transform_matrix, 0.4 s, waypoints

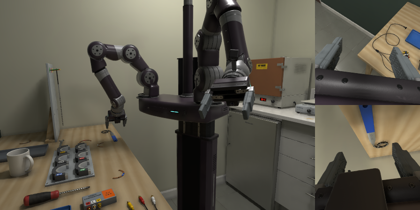R 142 -397 97, -29 -57 -76, 89 -45 -1, 94. L 376 394 319, 85 16 -50, 13 -99 -10, 94. Base. Camera 832 596 423, -72 -67 -17, -67 74 -2
right matrix: 0.341 0.893 -0.295 0.142 0.684 -0.450 -0.573 -0.397 -0.645 -0.006 -0.764 0.097; gripper: 0.094
left matrix: 0.506 0.128 0.853 0.376 -0.024 -0.986 0.162 0.394 0.862 -0.102 -0.496 0.319; gripper: 0.094
base: 0.000 0.000 0.000

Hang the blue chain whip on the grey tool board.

right matrix: 0.341 0.892 -0.295 0.149 0.684 -0.451 -0.573 -0.405 -0.645 -0.006 -0.764 0.067; gripper: 0.056
left matrix: 0.505 0.129 0.854 0.376 -0.023 -0.986 0.162 0.395 0.863 -0.102 -0.495 0.319
base: 0.000 0.000 0.001
